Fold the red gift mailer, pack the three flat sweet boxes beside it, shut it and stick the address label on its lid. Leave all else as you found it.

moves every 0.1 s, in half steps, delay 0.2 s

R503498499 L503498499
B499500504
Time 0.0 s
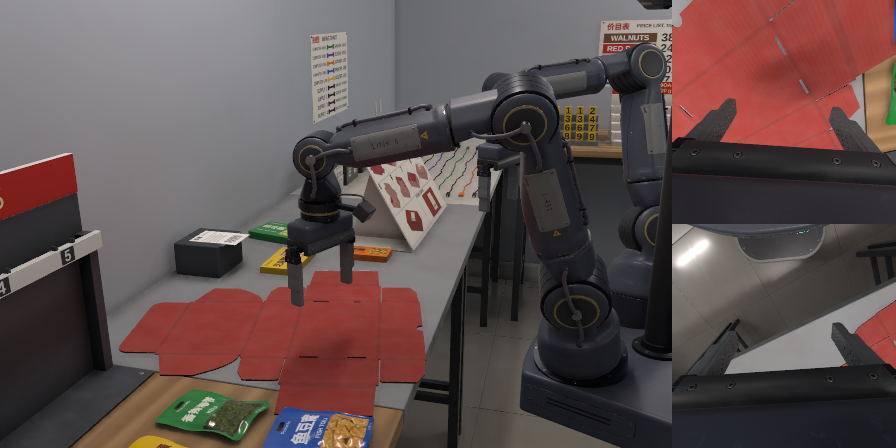C517 R580593587500600500433500426110e656527608 L488607510500600500433500426110e562531491

R503500499 B498501513
L503498499 B496502526
B494504540
B492505551
R503498499 B491505561
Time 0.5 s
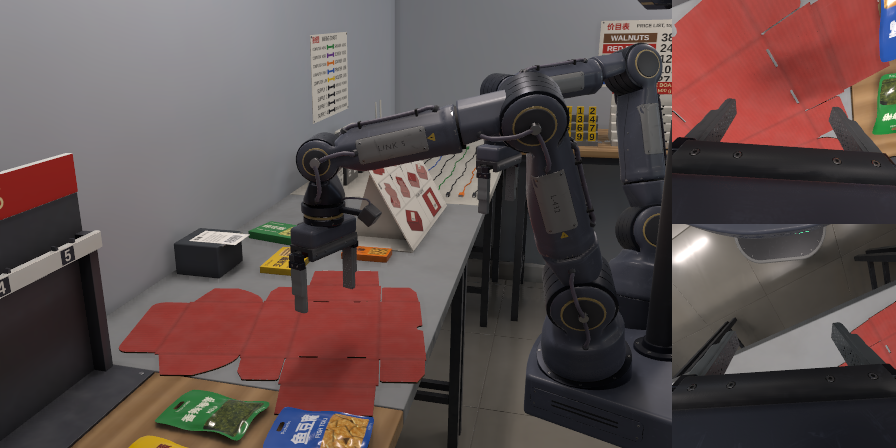C517 R578593583500600500436500423110e653527608 L490607502500600500437500423110e564531488

B489505570
B488506577
B488507580
B488507581
B488506580
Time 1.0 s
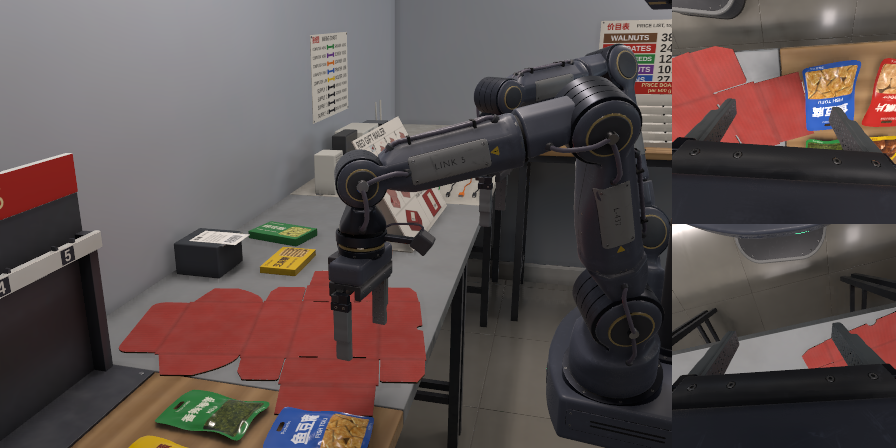C517 R571593562500600500456500410110e639527604 L505607462500600500456500410110e579531467

B488506575
B489505569
B491505559
B492504551
B494503537
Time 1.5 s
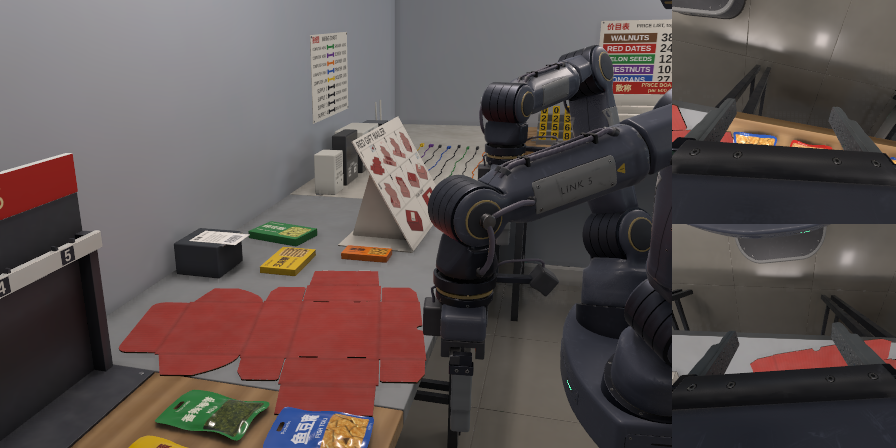C517 R570593537500600500482500402110e623527596 L532607423500600500482500402110e603531448

B496502525
B499501512
hold
hold
hold
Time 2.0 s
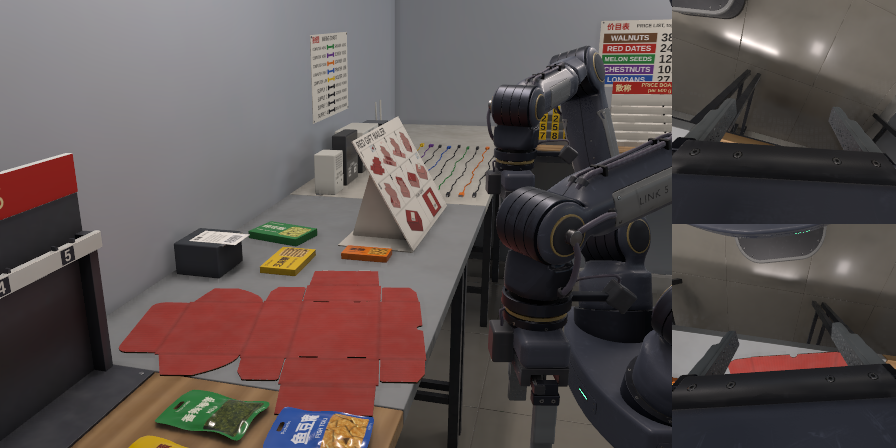C517 R571593528500600500492500400110e617527590 L545607411500600500492500400110e615531441

hold
R505540512501500512460 L479504548499500502460
R510582520502500523460 L455510596501500503460
R511604528502500528460 L443512626501502503460
R512604526501500530500 L444510624
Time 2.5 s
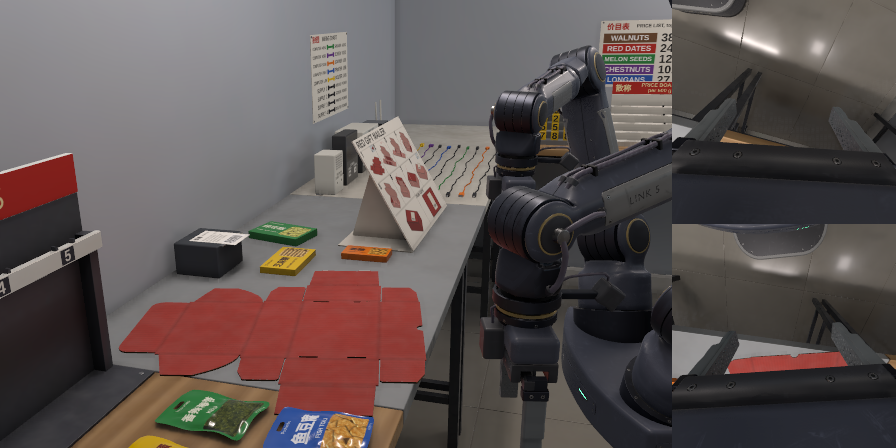C517 R571598529495600501492500400110e618527591 L541608417500600500492500400110e614531441

R510602525501502530460 L444512619500500504460
R511596523502502528460 L445512618500500504460
R509578518503500521460 L445512618500500504460
R507554512502500514460 L444510619501500503460
R505528509500500509460 L443512621503500504460
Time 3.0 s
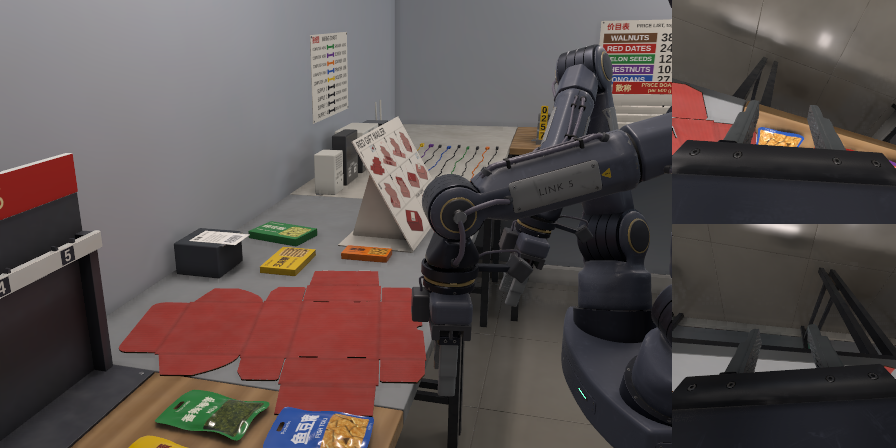C517 R573624535471596503491500400047e622526592 L526612447498600500491500400050e605532444

L444512619503500504472
R502498501 L446512616500500504500
L445512618500502504500
L445512618
L445512618501500503500
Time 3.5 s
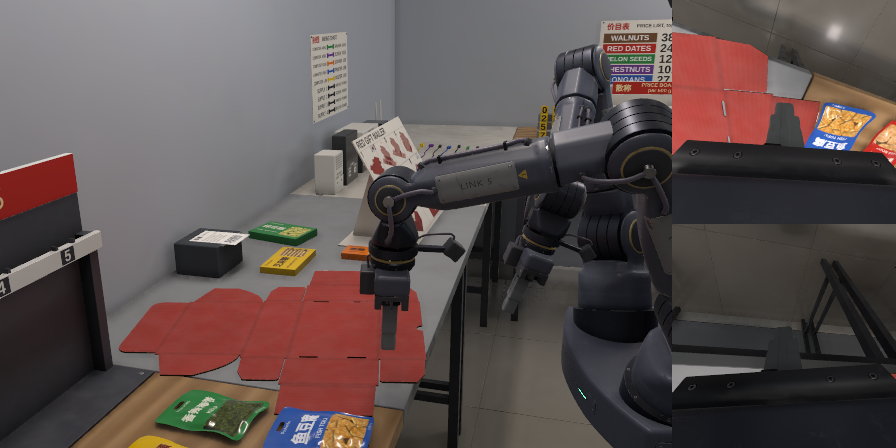C517 R573630537466594503491500400000e620526590 L511615478495600500491500400000e588537452

L444512619500500504500
L445512618
L445512618500500504500
L444516619502500505500
L445524613
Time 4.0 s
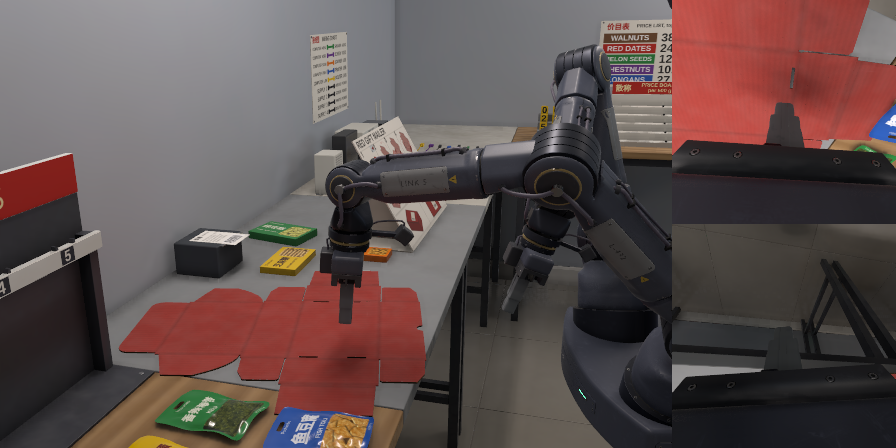C517 R573630536466594503491500400000e620526590 L496618508493600500491500400000e570547469

L447534603
L463544567501500503500
L479546530500500504500
L492530507
hold
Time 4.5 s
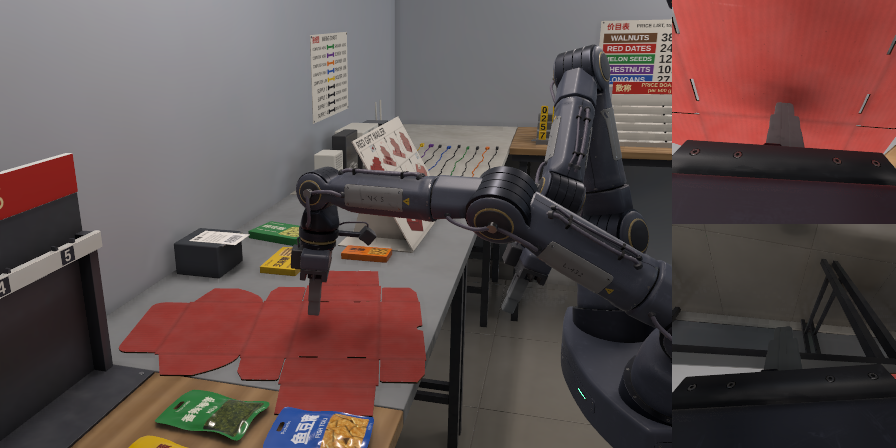C517 R573630537466594503491500400000e620526590 L483627532491600500491500400000e557566492

L501498498
hold
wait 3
R503498499 L504496497
hold
hold
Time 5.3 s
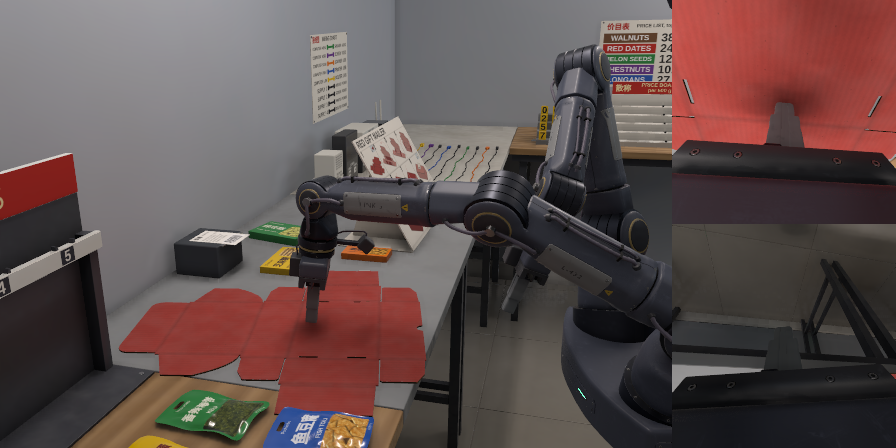C517 R573630537466594503491500400000e620526590 L482630533490599500491500400000e557567493

hold
B501500500
B510500500
B523500499
B534500499
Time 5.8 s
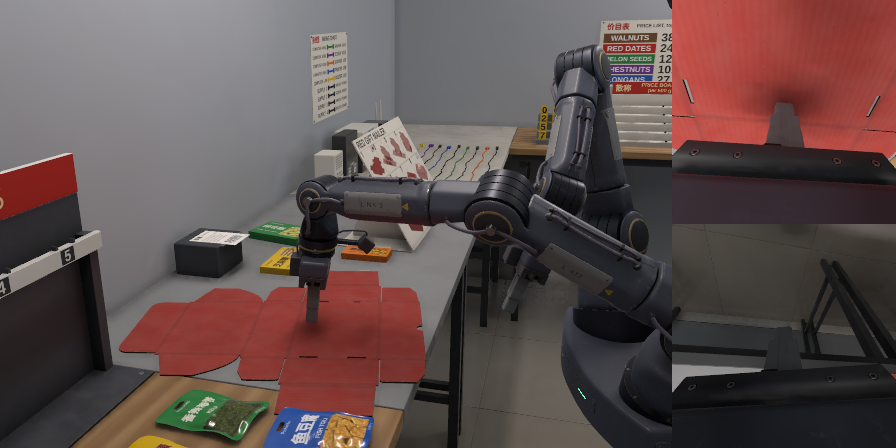C517 R573630537466594503491500400000e620526590 L482630532489599501491500400000e557567493

B534500499
B521500500
hold
hold
hold
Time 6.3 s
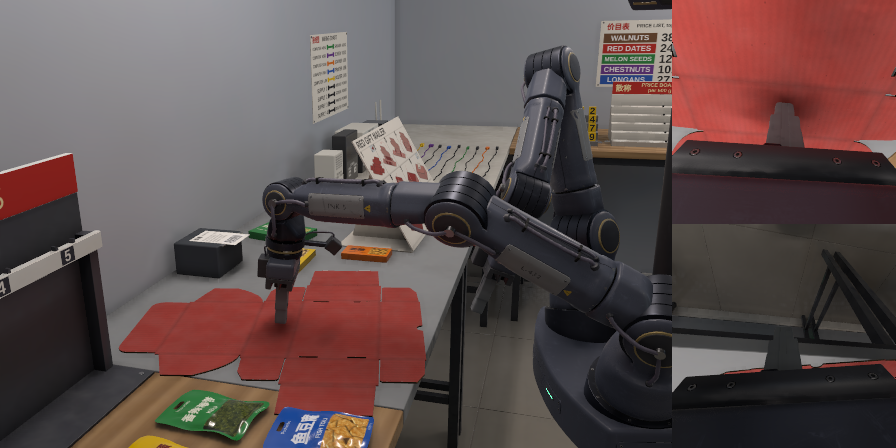C517 R559630538466594503490500400000e607526591 L468631534490600500491500400000e543567494

hold
hold
hold
hold
L538504496
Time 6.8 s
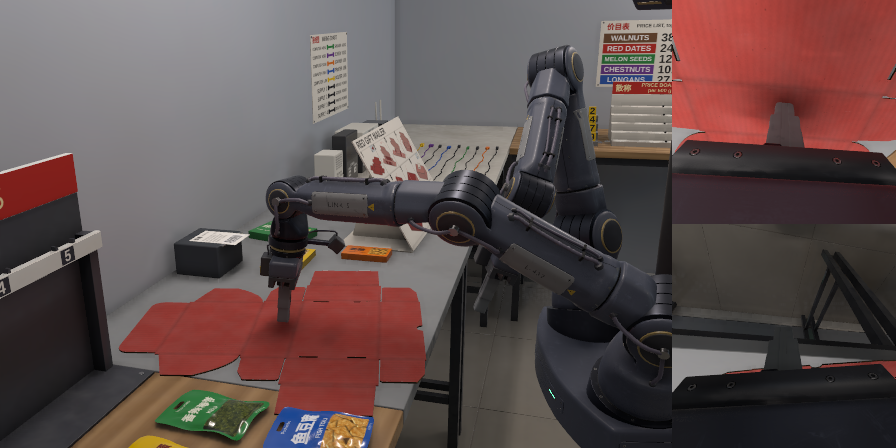C517 R560630538466594503491500400000e608526591 L469630534490599501491500400000e544567494

L575512492
L583514489
L547516494
L521518499
L521510503500500496500
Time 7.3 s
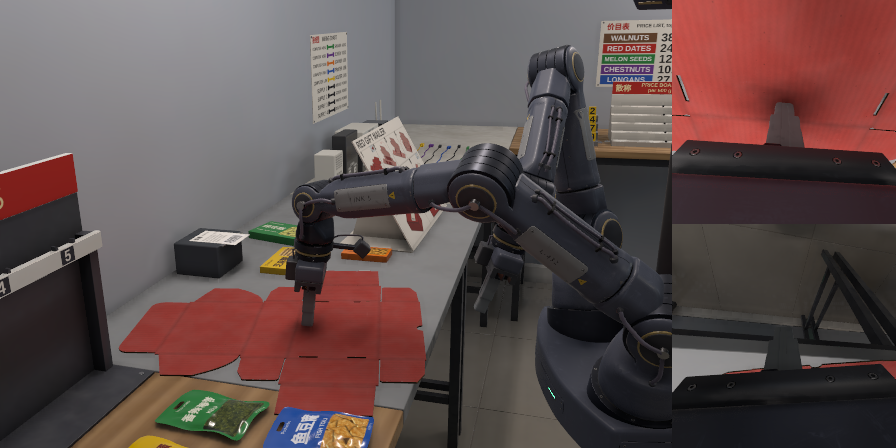C517 R561630538466594503491500400000e607526591 L482632532489599501491500400000e549556488

L539510506499500493500
L556512509499500488500
L565510512498500486500
L572510513498500486500
L573510514499502488500
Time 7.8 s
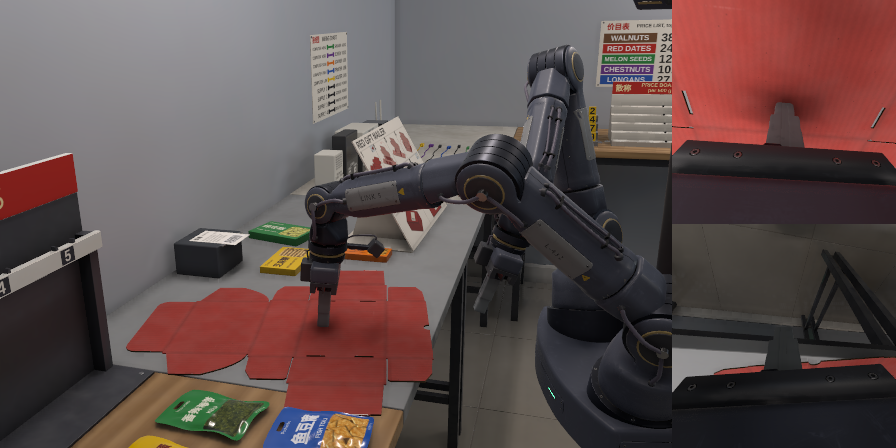C517 R560630538466594503491500400000e607526591 L489633534493600501491500400000e552553487

L574510512500502487500
L565510512499500488500
L556510509499500488500
L541510507
L522510504499500493500
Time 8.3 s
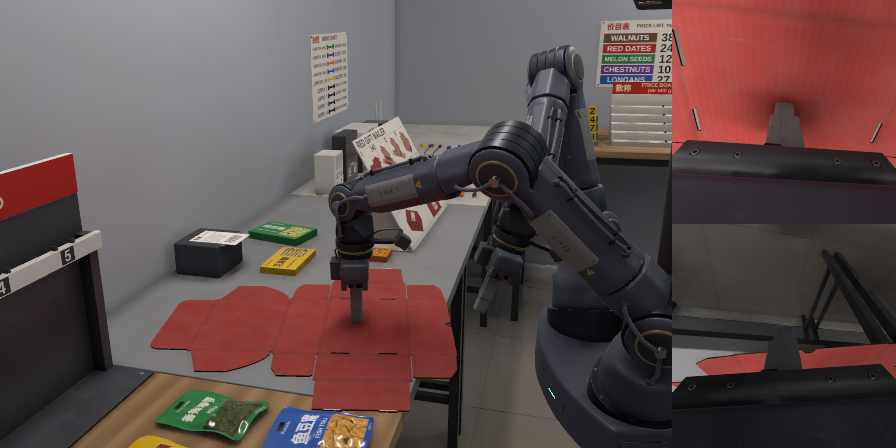C517 R560630538466594503491500400000e607526591 L505633537502600500491500400000e557548486

hold
hold
R481524502 L507498499
R462546504 L504488493
R465548503 L493486468
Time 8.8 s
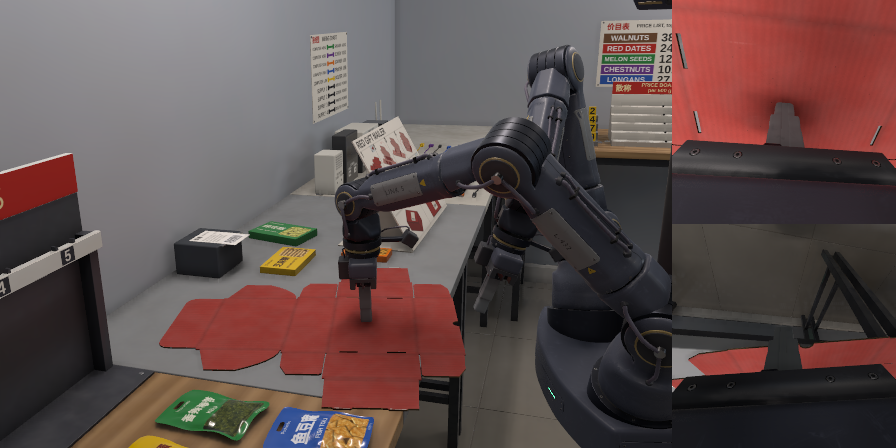C517 R560630538466594503491500400000e607526591 L508633537504600500491500400000e558547486

R482530500 L485492444
R496516500 L481498429
R497504501 L482502433
R488496501 L489512454
R477490502 L498520481
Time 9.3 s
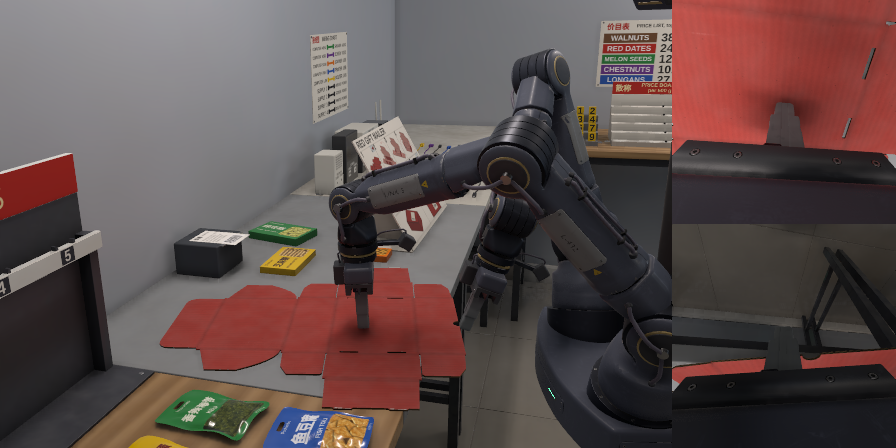C517 R554639538466594503491500400000e598528586 L506631526505600500491500400000e559545480

R481478502 L503516499
R488466503
R485452499
R479446498
R471444499
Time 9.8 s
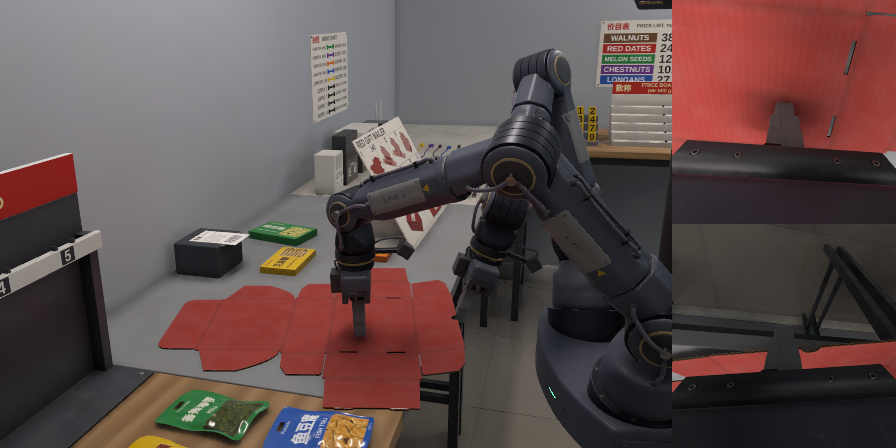C517 R550634539467594504490500400000e599528587 L504633522504600500491500400000e558545477

R462446501
R454452502
R449460504
R445470513
R442482523
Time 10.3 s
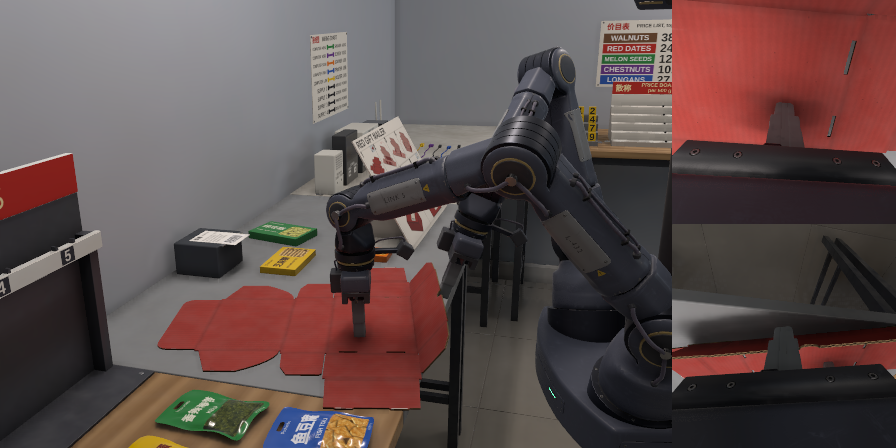C517 R542622540466594503491500400000e603527592 L504633522504600500491500400000e558545477

R440496531500500504500
R441506534502500510500
R445520531502500514500
R449532526502500514500
R460540518500500509500
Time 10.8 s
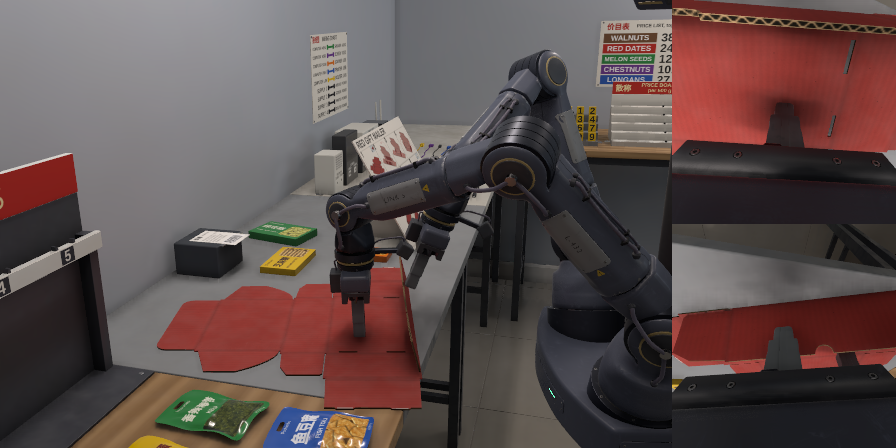C517 R528620546463593504491500400000e599529592 L504633522504600500491500400000e558545477

R470540512500500504500
R479538507
R483538507
R488534507
R496524507
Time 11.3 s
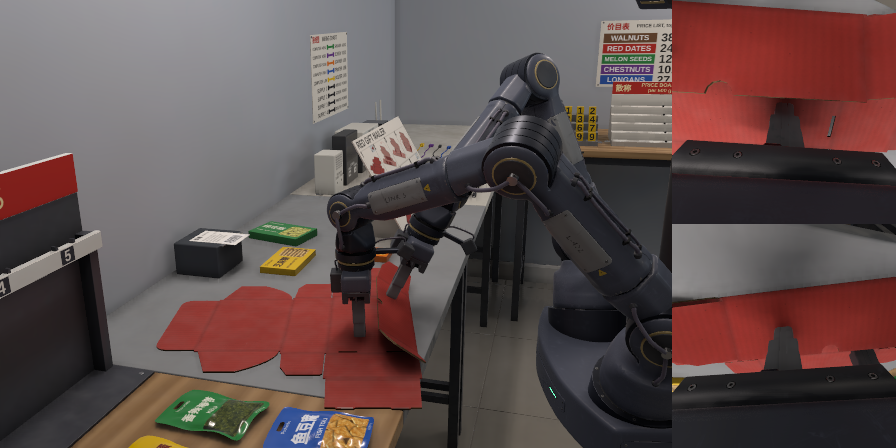C517 R520626548457590503491499400000e594530591 L504633522504600500491500400000e558545477

R532488511502502492500
R574454516500502487500
R607462532499500484500
R616500550500500487500
R601546576500500487500
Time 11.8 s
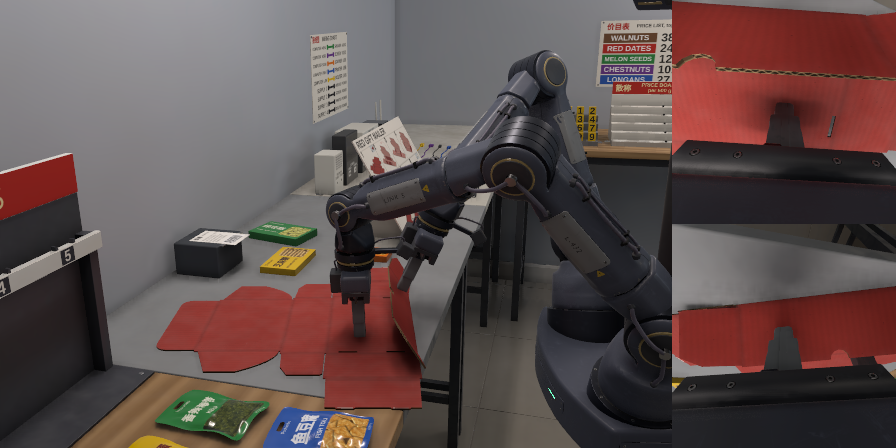C517 R528621551461592503491499400000e599529593 L504633522504600500491500400000e559545477

R575562592499500488500
R525548590500500491500
R479518574
R441500553
R425498535
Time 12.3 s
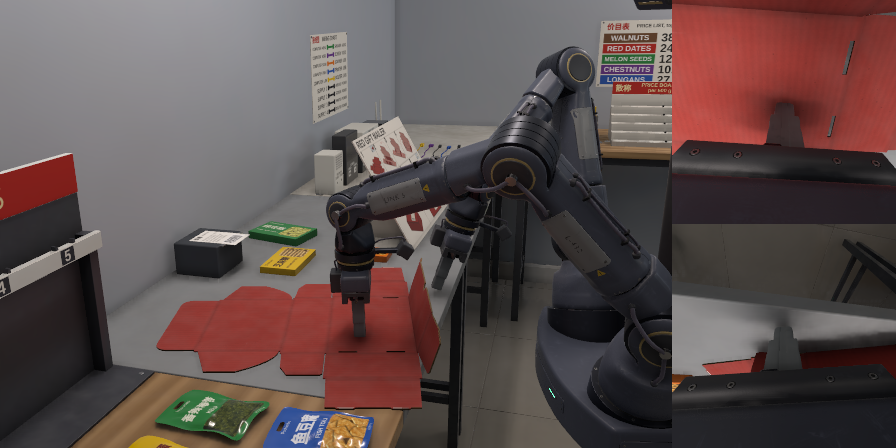C517 R545631571469595503491500400000e616528602 L504633522504600500491500400000e558545477

R418500509501500494500
R420500485499500488500
R426498455498500477500
R441498433496502467500
R464498420496500462500
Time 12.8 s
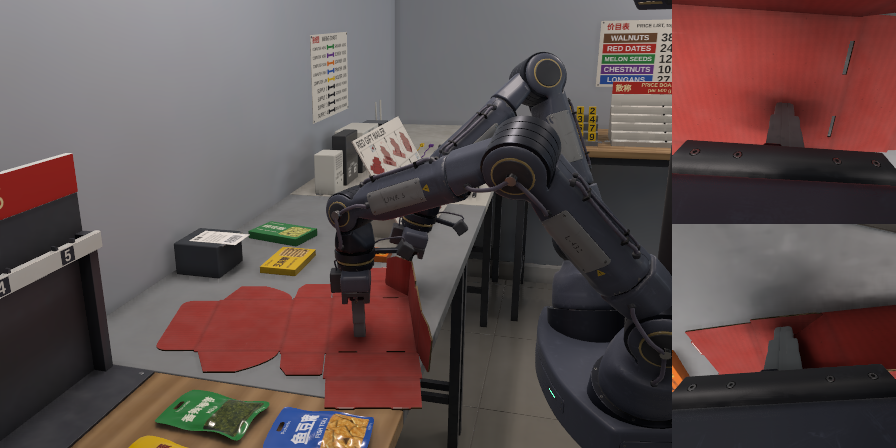C517 R525631574475597502491500400000e601530601 L504633522504600500491500400000e558545477

R488500421495500460500
R511498423496500467500
R525498434498500477500
R536498449499500488500
R537500465
